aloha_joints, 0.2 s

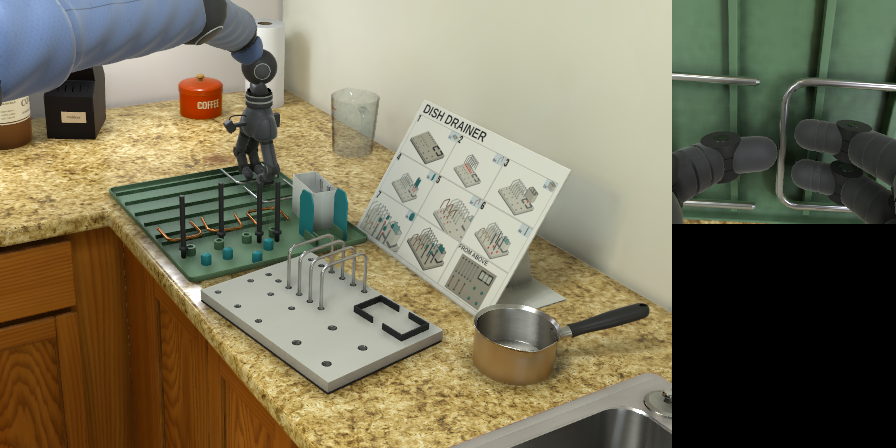R joints 88 -11 -131 31 -64 33 73, 1008 81 17, 0 0 -100, 38 92 0, 10, tips 0 -16 159, 15 16 160, -15 16 160. Torso joints 848. Base. Camera -488 -1189 839, 74 52 -43, 59 -81 4
[1.541, -0.196, -2.294, 0.537, -1.118, 0.578, 1.273, 0.07, 0.000, -0.016, 0.159, 0.015, 0.016, 0.160, -0.015, 0.016, 0.160, 0.848, 0.000, 0.000, 0.000]

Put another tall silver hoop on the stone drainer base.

[1.545, -0.195, -2.300, 0.544, -1.110, 0.581, 1.282, 0.01, 0.000, -0.012, 0.159, 0.015, 0.011, 0.160, -0.015, 0.012, 0.160, 0.845, 0.000, 0.000, 0.000]
